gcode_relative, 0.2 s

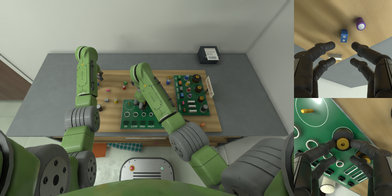R 445 12 57, -5 -5 -100, 71 -71 0, 28, tips 18 -22 146, 18 22 146, -18 22 146, -18 -22 146. L 628 339 62, 23 25 -94, -74 67 0, 30, tips 18 23 147, 18 -23 146, -18 -23 147, -18 23 146. Base. Head 0 60. Camera 100 1 731, 50 0 -87, 0 -100 0

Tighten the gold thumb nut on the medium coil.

T1 G91 G1 X-0.4 Y0.3 Z-0.1 A0.0 B0.0 C-1.9 S20.7
T1 M100 (thumb) 0.0 1.0 0.6
T1 M100 (index) 0.0 -1.0 0.0
T1 M100 (middle) 0.0 -1.1 0.0
T1 M100 (ring) 0.0 1.1 0.0
